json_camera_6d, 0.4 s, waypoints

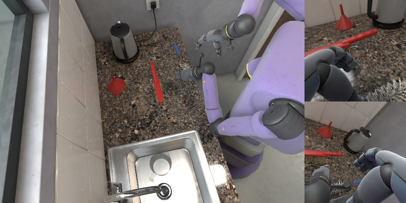R 260 -236 896, 7 44 90, -83 -47 30, 83, tips 17 -11 104, 26 92 107, 7 92 107. L 190 -164 1141, 10 -9 99, 96 -27 -12, 79, tips 17 7 105, 26 -87 106, 7 -87 106. Camera 1971, -7 -44 -90
{"right": {"position": [0.260, -0.236, 0.896], "rotation": [-0.552, 0.766, -0.330, -0.831, -0.470, 0.298], "gripper": 0.083, "thumb": [0.017, -0.011, 0.104], "index": [0.026, 0.092, 0.107], "middle": [0.007, 0.092, 0.107]}, "left": {"position": [0.190, -0.164, 1.141], "rotation": [-0.274, -0.960, -0.060, 0.956, -0.266, -0.121], "gripper": 0.079, "thumb": [0.017, 0.007, 0.105], "index": [0.026, -0.087, 0.106], "middle": [0.007, -0.087, 0.106]}}

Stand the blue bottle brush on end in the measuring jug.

{"right": {"position": [0.261, -0.237, 0.896], "rotation": [-0.552, 0.766, -0.330, -0.831, -0.470, 0.298], "gripper": 0.083, "thumb": [0.017, -0.011, 0.104], "index": [0.026, 0.092, 0.107], "middle": [0.007, 0.092, 0.107]}, "left": {"position": [0.205, -0.233, 1.165], "rotation": [-0.415, -0.904, -0.099, 0.901, -0.394, -0.182], "gripper": 0.079, "thumb": [0.017, 0.007, 0.105], "index": [0.026, -0.088, 0.107], "middle": [0.007, -0.087, 0.107]}}
